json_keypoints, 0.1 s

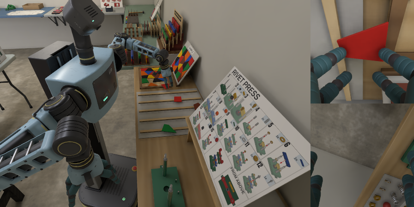R 250 -402 229, -1 0 -100, 73 68 -1, 112, tips 19 -66 131, 19 66 131, -19 66 131, -19 -66 131. L 330 458 53, 23 8 -97, -32 95 0, 41, tips 18 28 131, 19 -28 131, -19 -22 130, -19 22 130. Base. Camera 486 -607 747, -18 75 -63, 97 23 0
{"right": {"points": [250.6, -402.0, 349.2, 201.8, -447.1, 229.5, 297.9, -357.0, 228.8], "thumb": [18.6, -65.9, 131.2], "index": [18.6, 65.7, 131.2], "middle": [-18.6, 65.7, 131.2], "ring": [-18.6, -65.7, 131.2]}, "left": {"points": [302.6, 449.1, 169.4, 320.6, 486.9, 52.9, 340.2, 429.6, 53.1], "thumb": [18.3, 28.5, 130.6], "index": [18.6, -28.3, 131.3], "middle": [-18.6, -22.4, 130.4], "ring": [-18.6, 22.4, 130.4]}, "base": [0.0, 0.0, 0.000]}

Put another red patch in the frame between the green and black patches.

{"right": {"points": [250.2, -402.0, 349.2, 201.4, -447.1, 229.5, 297.5, -357.0, 228.9]}, "left": {"points": [233.7, 497.0, 168.3, 255.0, 526.9, 51.8, 266.9, 482.8, 51.6], "thumb": [18.4, 25.8, 130.2], "index": [18.6, -23.1, 130.5], "middle": [-18.6, -21.8, 130.2], "ring": [-18.6, 22.0, 130.3]}}
